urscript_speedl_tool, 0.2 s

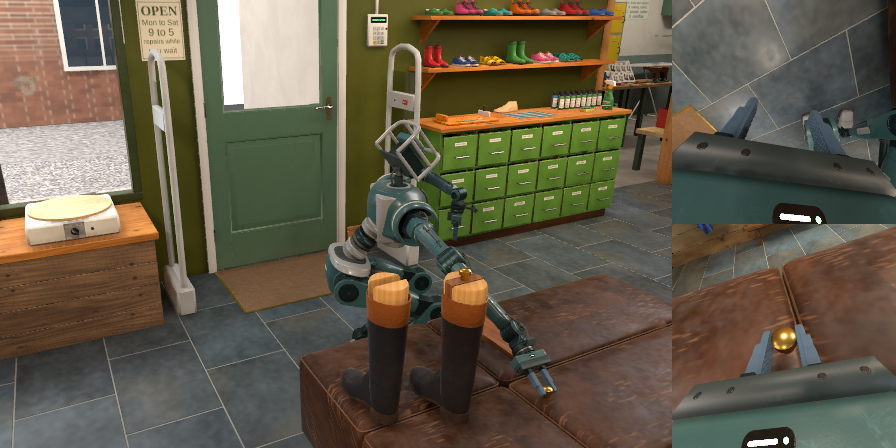R 644 1063 1458, 34 50 -80, -92 0 -39, 31. L 585 994 2603, -1 100 0, -23 0 -97, 71. Base. Camera 1557, 0 34 94, 100 0 0

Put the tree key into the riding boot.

speedl(in_tool([0.024, -0.031, -0.165, 0.14, -0.11, -0.10]), a=5) # right
rq_move(189) # right
speedl(in_tool([0.000, 0.000, 0.000, 0.00, 0.00, 0.00]), a=5) # left
rq_move(91) # left
set_base([0.000, 0.000, 0.00])
